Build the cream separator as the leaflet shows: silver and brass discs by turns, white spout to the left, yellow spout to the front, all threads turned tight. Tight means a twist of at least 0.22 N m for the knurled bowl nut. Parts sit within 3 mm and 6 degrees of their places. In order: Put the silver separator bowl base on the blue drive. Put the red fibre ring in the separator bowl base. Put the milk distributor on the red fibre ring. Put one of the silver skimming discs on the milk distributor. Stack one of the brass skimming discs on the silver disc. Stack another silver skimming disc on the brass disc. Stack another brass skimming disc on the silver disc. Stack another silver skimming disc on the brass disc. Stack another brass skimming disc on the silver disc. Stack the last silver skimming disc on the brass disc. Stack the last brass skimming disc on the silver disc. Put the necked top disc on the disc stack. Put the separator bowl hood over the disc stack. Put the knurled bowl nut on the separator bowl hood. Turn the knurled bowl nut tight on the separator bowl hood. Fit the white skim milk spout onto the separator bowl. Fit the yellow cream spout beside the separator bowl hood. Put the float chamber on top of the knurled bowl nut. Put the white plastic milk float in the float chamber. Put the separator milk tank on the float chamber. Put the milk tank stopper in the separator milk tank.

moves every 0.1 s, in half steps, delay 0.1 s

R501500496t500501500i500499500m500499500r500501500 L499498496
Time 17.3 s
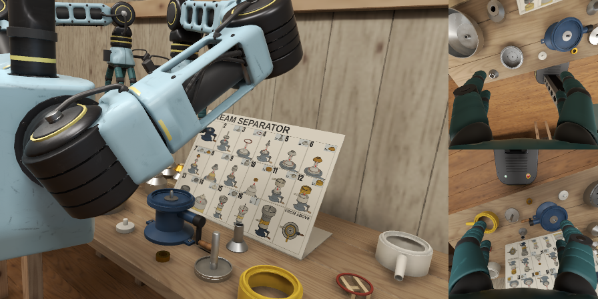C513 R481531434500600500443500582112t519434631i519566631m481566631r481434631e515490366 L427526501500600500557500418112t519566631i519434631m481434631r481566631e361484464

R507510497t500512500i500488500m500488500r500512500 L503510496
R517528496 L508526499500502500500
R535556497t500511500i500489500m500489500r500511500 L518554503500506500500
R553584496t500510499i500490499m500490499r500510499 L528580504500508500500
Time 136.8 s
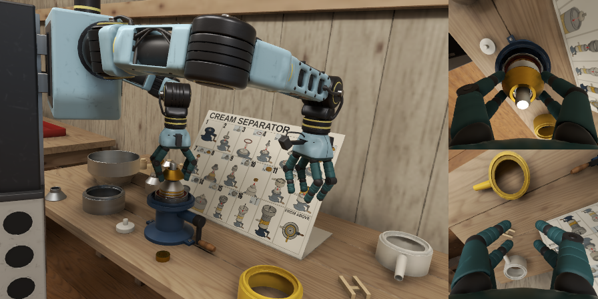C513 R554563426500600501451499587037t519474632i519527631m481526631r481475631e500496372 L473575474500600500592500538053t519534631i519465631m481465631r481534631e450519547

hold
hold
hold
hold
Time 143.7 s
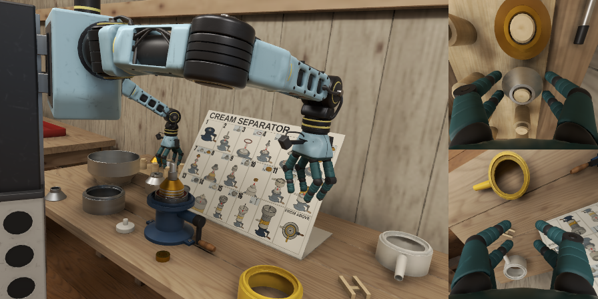C513 R554563426500600500451500587037t519474632i519527631m481526631r481475631e500496372 L449611622500600500560500580067t518541631i519459631m481458631r481541631e392518587

L498500498
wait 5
L500498498
hold
hold
Lt500489500i500511500m500511500r500489500
L498498498500498500500t500497500i500505500m500505500r500495500
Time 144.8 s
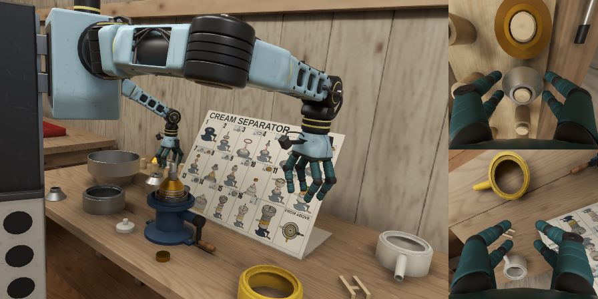C513 R554563426500600500451500587037t519474632i519527631m481526631r481475631e500496372 L449611622500600500560500580067t518541631i519459631m481458631r481541631e392518587

Lt500496500i500504500
Lt500498500i500502500m500503500r500498500
Lt500493499i500509499m500509499r500490499
Lt500489498i500516497m500516497r500483497
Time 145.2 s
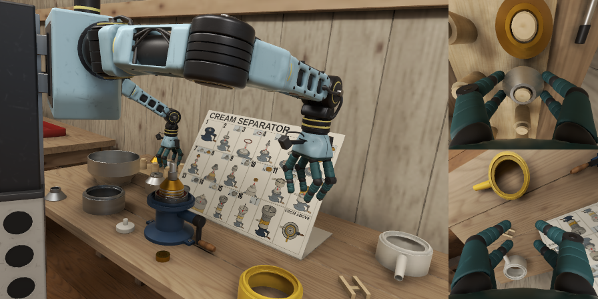C513 R554563426500600500451500587037t519474632i519527631m481526631r481475631e500496372 L449611621500600500560500580056t518536631i519464631m481463631r481536631e392518587

Lt500488498i500518497m500518497r500482497
L500496500m500518497
L498480500
L498460498500502500500
L499442494500504500500
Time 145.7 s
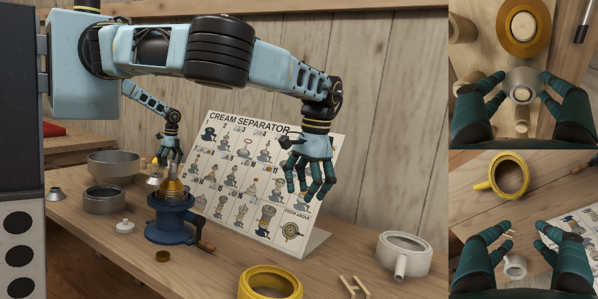C513 R554563426500600500451500587037t519474632i519527631m481526631r481475631e500496372 L449609621500600500560500580053t519534631i519465631m481464631r481535631e392518587

L501432482
L507426451500508500500
L512426415500510500500
L518428379500514500500
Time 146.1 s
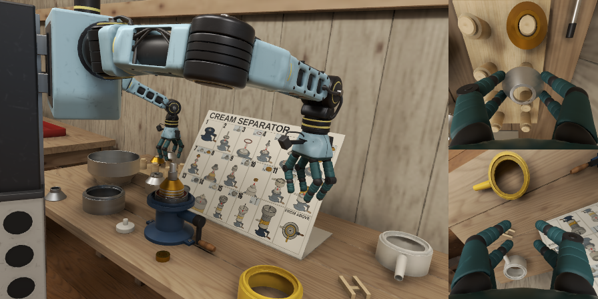C513 R554563426500600500451500587037t519474632i519527631m481526631r481475631e500496372 L450599617500600501562500578053t519534631i519465631m481464631r481535631e387513588

L521432356498514500500
L523438342498516500500
L524442336498516500500
L524444334498518502500
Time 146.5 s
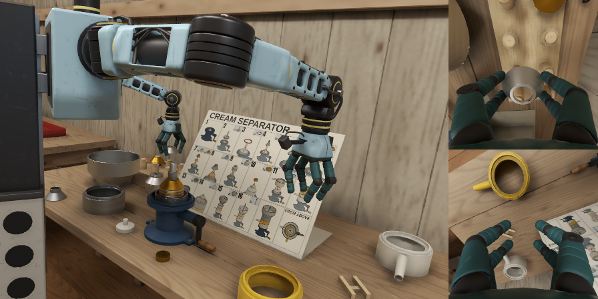C513 R554563426500600500451500587037t519474632i519527631m481526631r481475631e500496372 L454588595501600501568499573053t519534631i519465631m481464631r481535631e381509588

L524446332498518502500e538500503
L524450332498518502500
L524452332498516502500
L523454330496516499500
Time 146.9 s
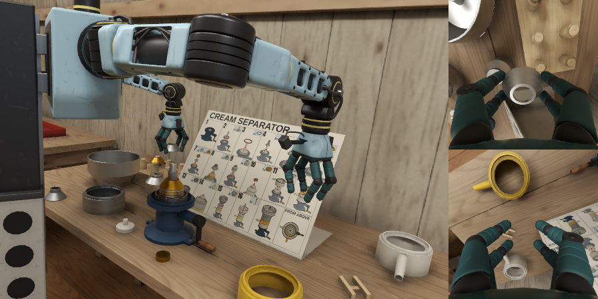C513 R554563426500600500451500587037t519474632i519527631m481526631r481475631e500496372 L458579568500600501575499566053t519534631i519465631m481464631r481535631e385508589

L523454330498516500500
L523454330498518500500
L525454330498518502500e633518473
L525456330498518502500
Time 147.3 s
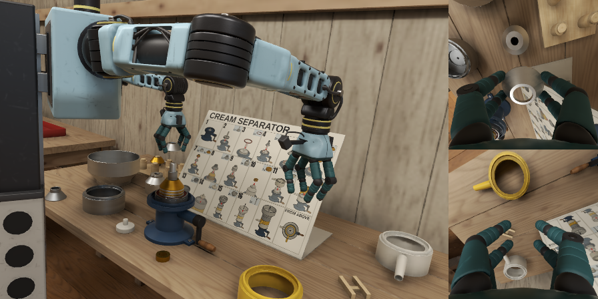C513 R554563426500600500451500587037t519474632i519527631m481526631r481475631e500496372 L462573544500600501580499560053t519534631i519465631m481464631r481535631e399512588

L524458332498516500500
L522460331498516500500
L523462330498516500500
L523466330498518500500
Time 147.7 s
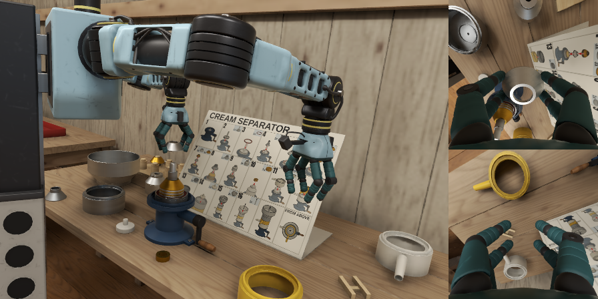C513 R554563426500600500451500587037t519474632i519527631m481526631r481475631e500496372 L467565513500600501586499551053t519534631i519465631m481464631r481535631e423515579

L523470330498518500500
L522480333498518500500
L518494345498516500500
L512526387
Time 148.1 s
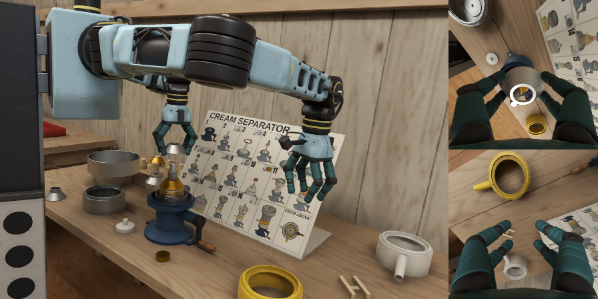C513 R554563425500600500451500587037t519474632i519527631m481526631r481475631e500496372 L471561486499600501591500542053t519534631i519465631m481464631r481535631e445515560

L506556430496506497500
L502574470
L499576492496502497500
L498558500
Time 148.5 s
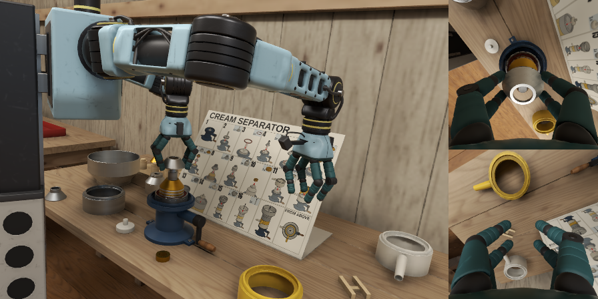C513 R554563425500600500451499587037t519474632i519527631m481526631r481475631e500496372 L473569474500600501592500539053t519534631i519465631m481464631r481535631e451518547

L498536500
L498516500
hold
hold
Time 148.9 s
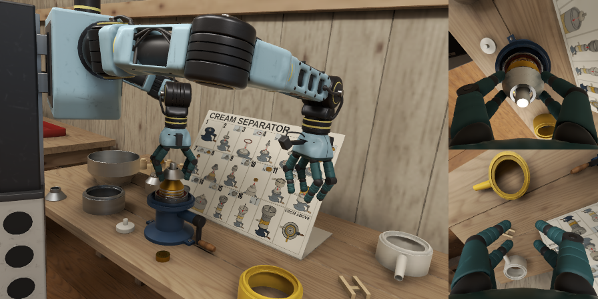C513 R554563425500600501451499587037t519474632i519527631m481526631r481475631e500496372 L473575474500600500592500539053t519534631i519465631m481464631r481535631e450521547

hold
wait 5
L495500503
hold
hold
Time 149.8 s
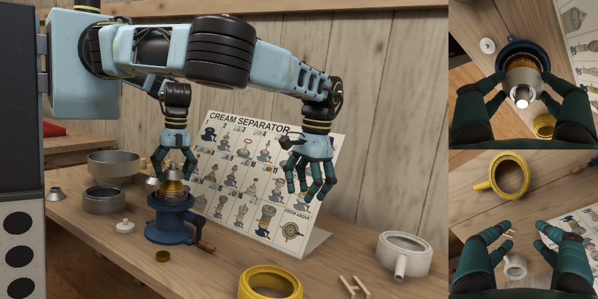C513 R554563426500600501451499587037t519474632i519527631m481526631r481475631e500496372 L473575474500600500592500539053t519534631i519465631m481464631r481535631e450521547

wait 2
L498500502
L498502502
L496506501
L496510501
L496510501
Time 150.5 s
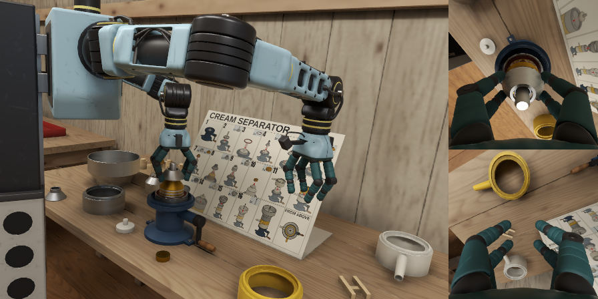C513 R554563426500600500451499587037t519474632i519527631m481526631r481475631e500496372 L473576474500600500592500539053t519534631i519465631m481464631r481535631e450521547

hold
hold
hold
hold
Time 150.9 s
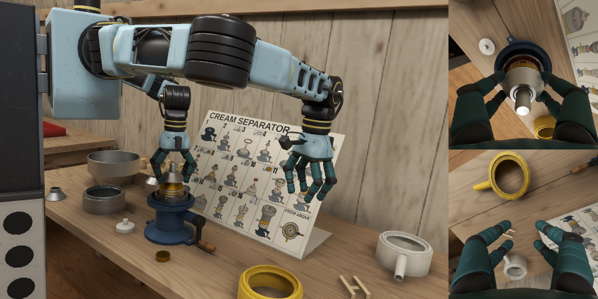C513 R554563426500600500451499587037t519474632i519527631m481526631r481475631e500496372 L473577474500600500592500539053t519534631i519465631m481464631r481535631e450522548

L498514502
L498526502
L498528502
L498520500
hold
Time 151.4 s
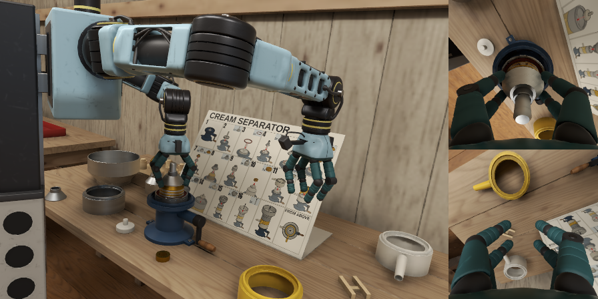C513 R554563425500600500451499587037t519474632i519527631m481526631r481475631e500496372 L473580474500600500592500539053t519534631i519465631m481464631r481535631e449523547

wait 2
Lt500492499i501513498m501513498r501487498
L498498502t500497500i500504500m500504500r500496500
Lt500501500i500499500m500499500r500501500
L498494502t500503500i500497500m500497500r500503500
L498476502t500505500i500495500m500495500r500505500
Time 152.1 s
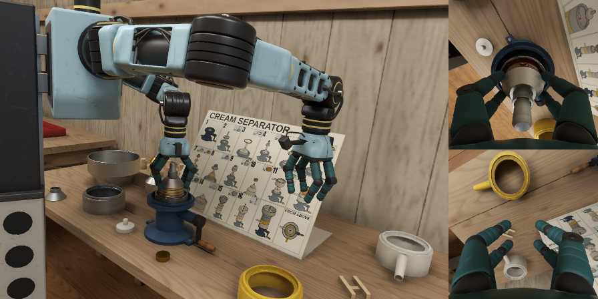C513 R554563426500600500451499587037t519474632i519527631m481526631r481475631e500496372 L473581474500600500592500539056t519535631i519463631m481463631r481536631e449523547

L496454501t500506500i500495500m500495500r500506500
L496424499r500504500
L495404503t500502500i500498500m500499500r500502500
L493398521502498500500
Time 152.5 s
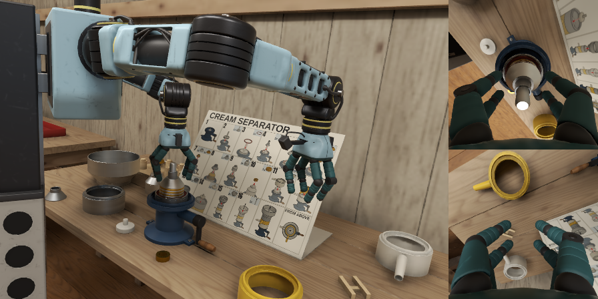C513 R554563426500600500451499587037t519474632i519527631m481526631r481475631e500496372 L473573475500600500592500539066t519541631i519459631m481458631r481541631e450521548

L487408549502496500500
L474440593502492500500
L465474632500488500500
L459502660500486502500
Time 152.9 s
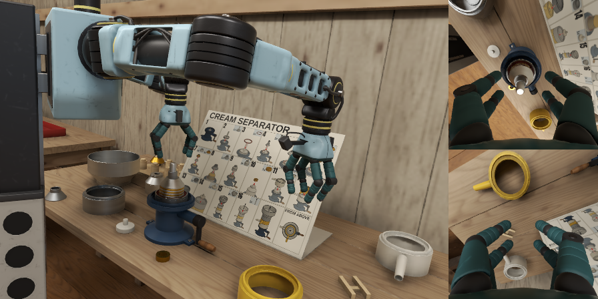C513 R554563425500600501451499587037t519474632i519527631m481526631r481475631e500496372 L471560483501600500591499541066t519541631i519459631m481458631r481541631e449515554

L455516669500484502500
L453524671502484502500
L453528669502484502500
L453532669504484501500
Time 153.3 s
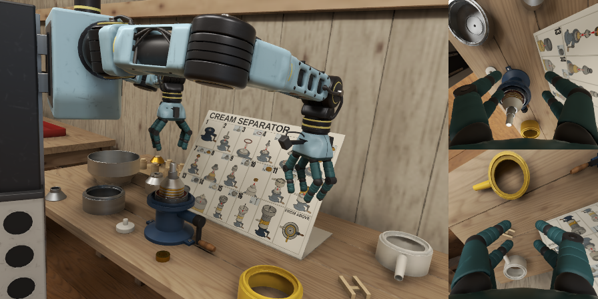C513 R554563426500600501451499587037t519474632i519527631m481526631r481475631e500496372 L464562510501600499587500549066t519541631i519459631m481458631r481541631e430514575

L453534671502484500500
L453536671502484500500
L453536671502484502500
L453538671502484502500
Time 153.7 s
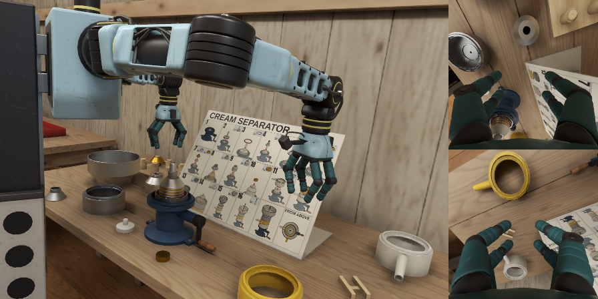C513 R554563426500600501451499587037t519474632i519527631m481526631r481475631e500496372 L458567534501600499583500556066t519541631i519459631m481458631r481541631e402512587

L455538669502484500500
L455540669504484501500
L455540669504484501500
L455540669502484500500
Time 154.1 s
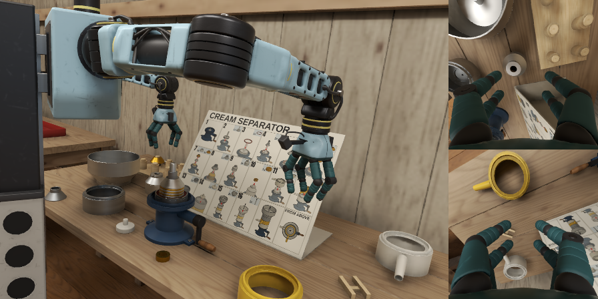C513 R554563426500600501451499587037t519474632i519527631m481526631r481475631e500496372 L450574565500600499577501564066t519541631i519459631m481458631r481541631e380506588

L453542669502484500500
L455542667502484498500
L455544667504484499500
L456548665504484499500
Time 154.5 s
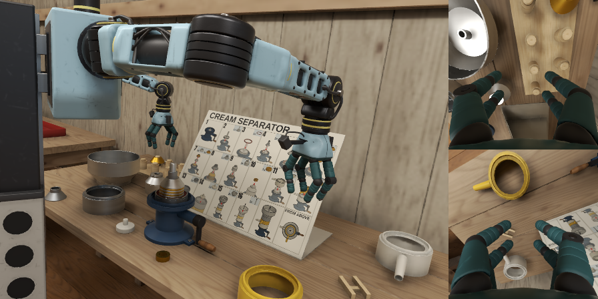C513 R554563426500600500451499587037t519474632i519527631m481526631r481475631e500496372 L444581592500600499571501570066t519541631i519459631m481458631r481541631e371503587

L456552663504486501500
L457556657502486500500
L460558648502486500500e549524509
L468556621502488498500
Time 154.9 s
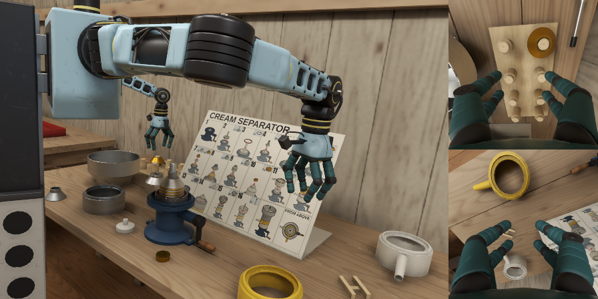C513 R554563426500600500451500587037t519474632i519527631m481526631r481475631e500496372 L438589615500600499566501575066t519541631i519459631m481458631r481541631e373505587

L477552592504490499500
L486538555
L492524527504496501500
L499512508
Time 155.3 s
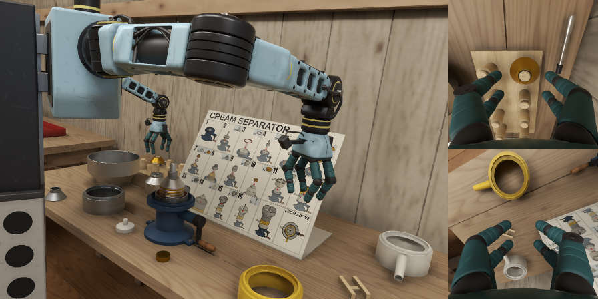C513 R554563426500600500451500587037t519474632i519527631m481526631r481475631e500496372 L433598633500600499561501579066t519541631i519459631m481458631r481541631e380509588

hold
L500502498
hold
hold
hold
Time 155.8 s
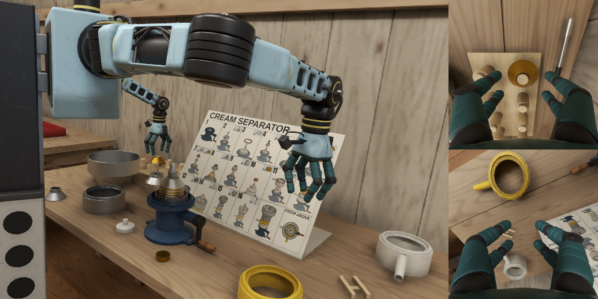C513 R554563426500600500451500587037t519474632i519527631m481526631r481475631e500496372 L433599634500600500561500579066t519541631i519459631m481458631r481541631e381510588

hold
hold
L501498496
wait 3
L500518498
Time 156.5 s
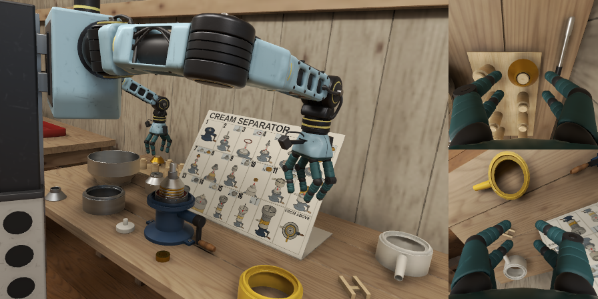C513 R554563426500600500451500587037t519474632i519527631m481526631r481475631e500496372 L433599633500600500561500579066t519541631i519459631m481458631r481541631e381510588

L500538498
L498558498
L498564500
L498550498
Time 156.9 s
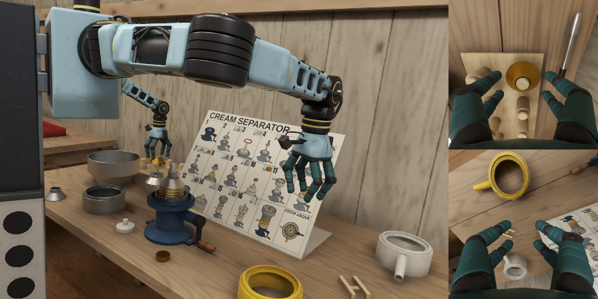C513 R554563426500600500451500587037t519474632i519527631m481526631r481475631e500496372 L433605633500600500561500579066t519541631i519459631m481458631r481541631e384513588

L498530498
L498514498
hold
hold
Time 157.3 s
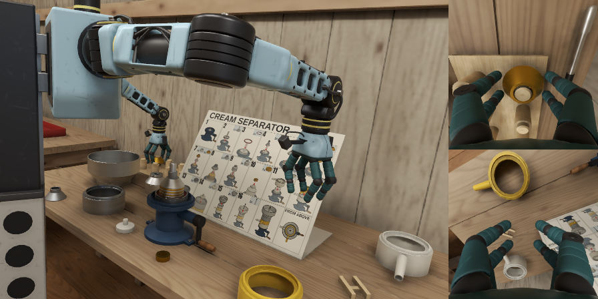C513 R554563426500600500451500587037t519474632i519527631m481526631r481475631e500496372 L433611633500600500561500579066t519541631i519459631m481458631r481541631e387516587

hold
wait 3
L498498500500498500500t500489500i500511500m500511500r500489500
L498498500500496500500t500496500i500505500m500505500r500495500
Lt500496500
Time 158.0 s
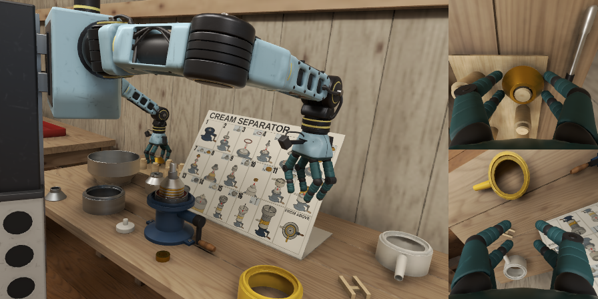C513 R554563426500600500451500587037t519474632i519527631m481526631r481475631e500496372 L433611633500600500560500580058t519537631i519462631m481462631r481537631e387516587

Lt500498500i500502500m500502500r500498500
Lt500493500i500509499m500509499r500491499
Lt500489499i500516498m500516498r500484498
Lt500488498i500519497m500519497r500482497
L498496498
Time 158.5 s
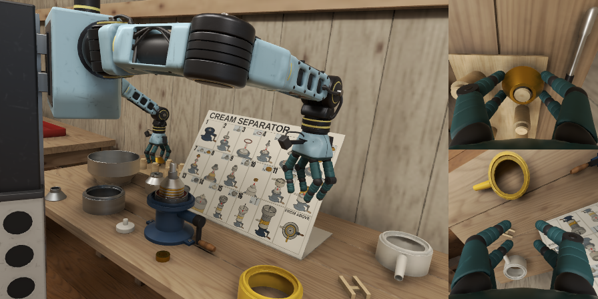C513 R554563426500600500451500587037t519474632i519527631m481526631r481475631e500496372 L433611634500600500559500580054t519534631i519464631m481464631r481535631e387516587

L498480498500502498500
L498464498
L500448498500502500500
L501438492500502500500
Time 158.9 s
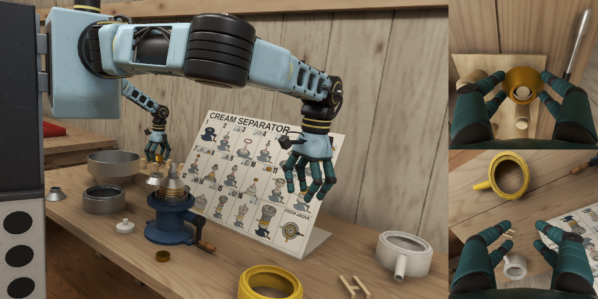C513 R554563426500600500451500587037t519474632i519527631m481526631r481475631e500496372 L433608633501600500560500580053t519534631i519465631m481464631r481534631e385515587

L512430471
L524426447
L539430415
L551438388
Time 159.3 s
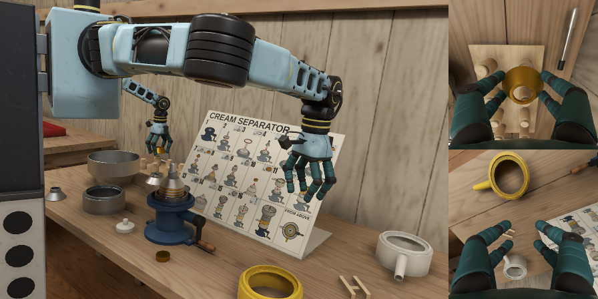C513 R554563426500600500451500587037t519474632i519527631m481526631r481475631e500496372 L436597629500600501561499580053t519534631i519465631m481464631r481534631e380510588

L557446369
L563454362
L565460358
L565464358
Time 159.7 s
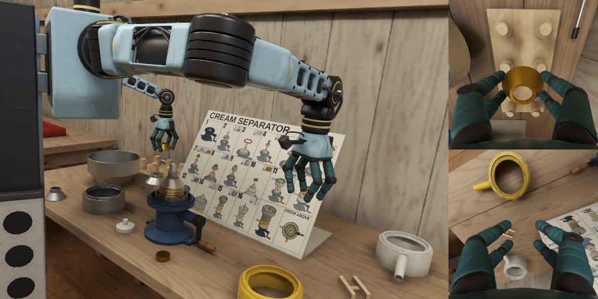C513 R554563426500600500451500587037t519474632i519527631m481526631r481475631e500496372 L445588608500600501561499580053t519534631i519465631m481464631r481534631e376506588

L565466356
L565468358e551508507
L560470367
L553472382
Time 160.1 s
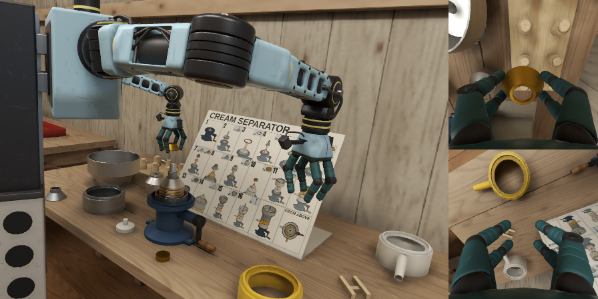C513 R554563426500600500451500587037t519474632i519527631m481526631r481475631e500496372 L456583586500600501560499580053t519534631i519465631m481464631r481534631e381507588

L542478407
L530484432
L516490458
hold
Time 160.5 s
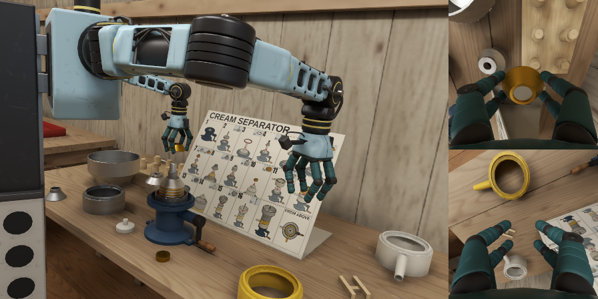C513 R554563426500600500451500587037t519474632i519527631m481526631r481475631e500496372 L463580572500600501560499580053t519534631i519465631m481464631r481534631e389509589

hold
hold
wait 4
L496500501
hold
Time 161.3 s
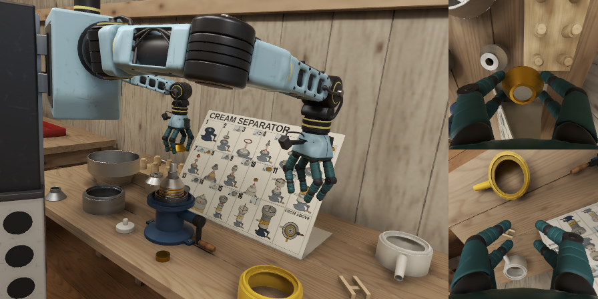C513 R554563426500600500451499587037t519474632i519527631m481526631r481475631e500496372 L464579569500600500561500580053t519534631i519465631m481464631r481534631e391509589

hold
L498500500
hold
hold
B498497502
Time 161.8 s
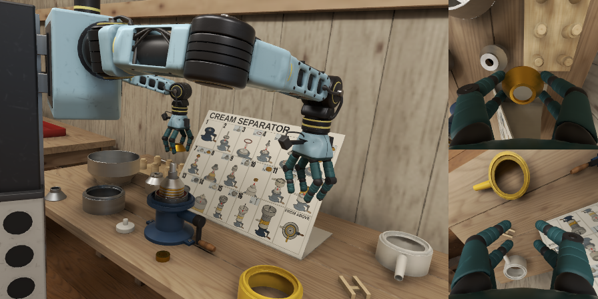C513 R554563426500600500451499587037t519474632i519527631m481526631r481475631e500496372 L464579570500600500561500580053t519534631i519465631m481464631r481534631e391509589

B494490510
B487479522
B480468533
B475459541
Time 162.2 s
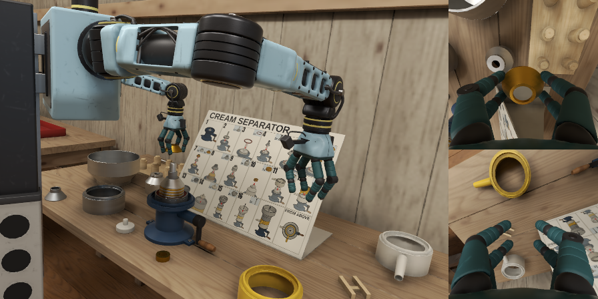C513 R555563426500600500447500585037t519474632i519527631m481526631r481475631e502496370 L458580566500600499557500582053t519534631i519465631m481464631r481534631e386509583

B471453548
B469448553
B468445556
B469446555
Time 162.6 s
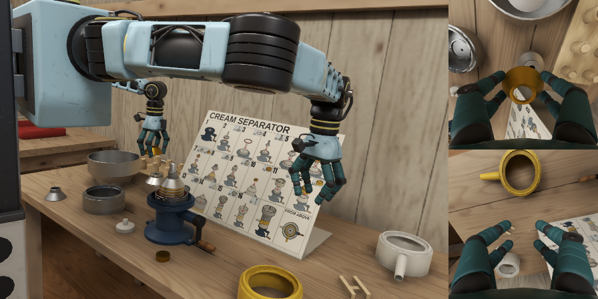C513 R558562423500600500435500576037t519474632i519527631m481526631r481475631e514496361 L442579547500600500544500590053t519534631i519465631m481464631r481534631e369509556

B470450552
B473455546
B477462538
B483472529
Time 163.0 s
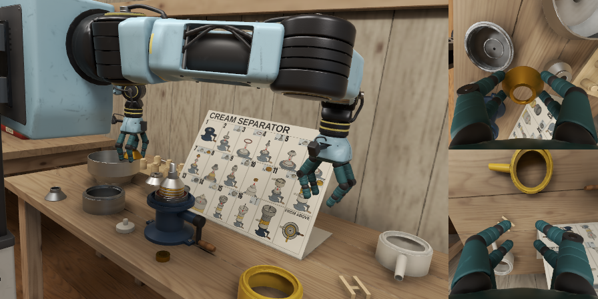C513 R563563422500600501424499565037t519474632i519527631m481526631r481475631e528496354 L429579527500600500530500595053t519534631i519465631m481464631r481534631e355509524

B489483518
hold
hold
hold
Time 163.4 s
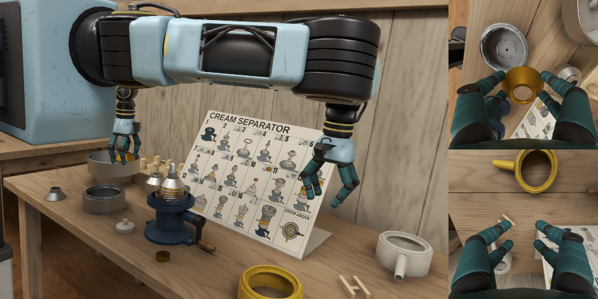C513 R564563422500600500422499562037t519474632i519527631m481526631r481475631e534496352 L426579521500600500526500597053t519534631i519465631m481464631r481534631e351509511

hold
hold
hold
hold
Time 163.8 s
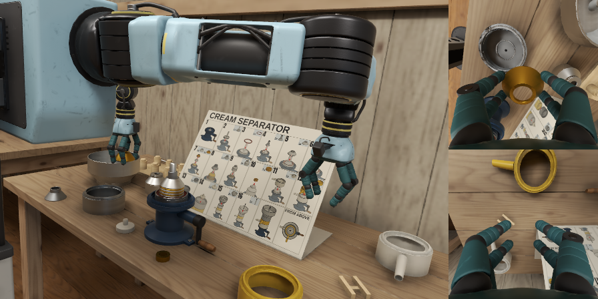C513 R564563422500600500422500562037t519474632i519527631m481526631r481475631e534496352 L426579521500600500526500597053t519534631i519465631m481464631r481534631e351509511

hold
L500498498
L512492486
L527482468
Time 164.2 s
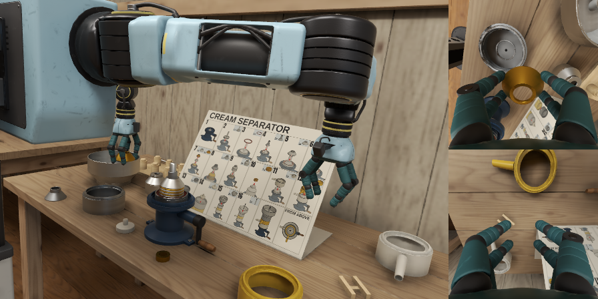C513 R564563422500600500422500562037t519474632i519527631m481526631r481475631e534496352 L426579521500600500526500597053t519534631i519465631m481464631r481534631e351509511

L550470445
L571460426
L590450408
L602444398
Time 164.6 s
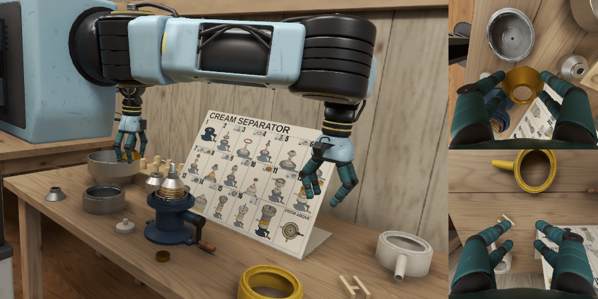C513 R564563422500600500422500562037t519474632i519527631m481526631r481475631e534496352 L435574512500600500526500597053t519534631i519465631m481464631r481534631e357510513

L607442390
L609442389e634498507
L609446387e646492495
L609452387
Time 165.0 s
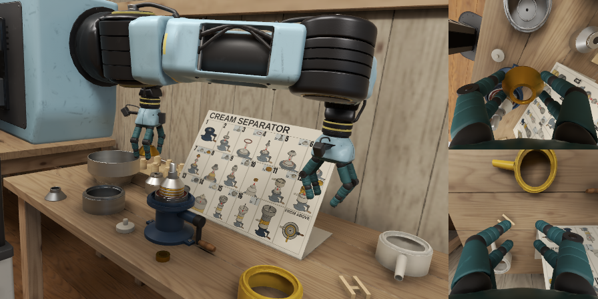C513 R564563422500600500422500562037t519474632i519527631m481526631r481475631e534496352 L453565495500600501526499597053t519534631i519465631m481464631r481534631e376512516

L605470390
L593494400
L565530429
L534560459498500498500i501518497m501518497r501484497
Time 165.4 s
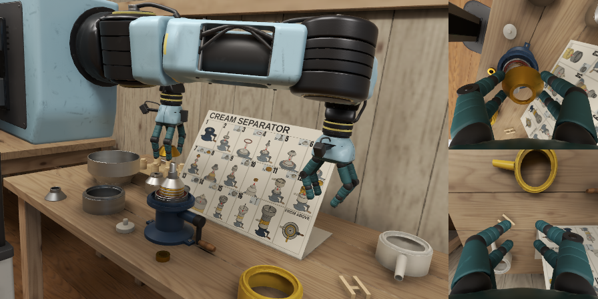C513 R564563422500600500422499562037t519474632i519527631m481526631r481475631e534496352 L470561478499600500526500597053t519534631i519465631m481464631r481534631e399511512

L512574484i501518497m501518497r501484497
L501576496i501518497m501518497r501484497
L496556501i501518496m501518496r501484497
L496536501i501518496m501518496r501484497
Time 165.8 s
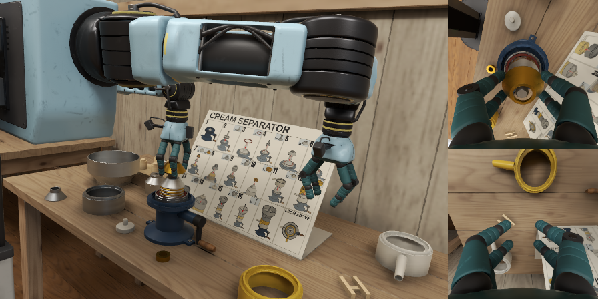C513 R564563422500600500422500562037t519474632i519527631m481526631r481475631e534496352 L473571474499600500526500597053t519534631i519465631m481464631r481534631e405515509

Li501517497m501518497r501484497
Li501517497m501517497r501484497
Li501517497m501517497r501484497
Li501517497m501517497r501484497
